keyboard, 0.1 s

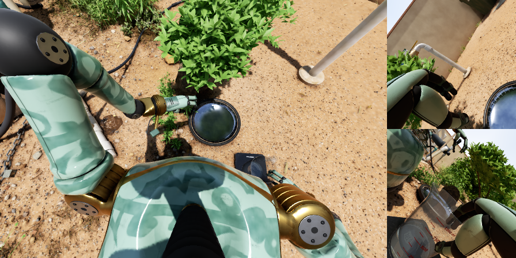R 353 629 2, -25 89 37, -50 -45 74, 33, tips 13 16 104, 18 62 105, 4 63 105. L -21 430 254, 34 89 31, -85 43 -30, 35, tips 13 -16 104, 18 -63 106, 3 -63 105. Camera 765, 0 93 36, 100 0 0

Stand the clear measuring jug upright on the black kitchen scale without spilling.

R> r13 z2
